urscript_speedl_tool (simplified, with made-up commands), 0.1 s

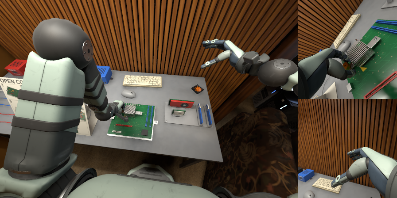R 204 252 379, -79 50 35, 19 -34 92, 81, tips 13 -10 103, 18 89 104, 3 90 105, -11 90 102. L -158 589 329, 0 100 3, -13 3 -99, 28, tips 12 -21 104, 20 -56 105, 6 -67 107, -8 -34 56. Base. Head 7 54. Camera 650, 0 81 58, 100 0 0

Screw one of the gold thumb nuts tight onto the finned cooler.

right: speedl(in_tool([0.000, 0.000, 0.000, 0.00, 0.00, 0.00]), a=5)
right: rq_move(0)
right: set_thumb([0.000, 0.000, 0.000])
right: set_index([0.000, 0.000, 0.000])
right: set_middle([0.000, 0.000, 0.000])
right: set_ring([0.000, 0.000, 0.000])
left: speedl(in_tool([0.000, 0.000, 0.000, 0.00, 0.00, 0.00]), a=5)
left: rq_move(217)
left: set_thumb([0.000, 0.000, 0.000])
left: set_index([0.000, 0.000, 0.000])
left: set_middle([-0.002, 0.017, 0.000])
left: set_ring([0.000, 0.000, 0.000])
set_base([0.000, 0.000, 0.00])
set_head([0.00, 0.00])
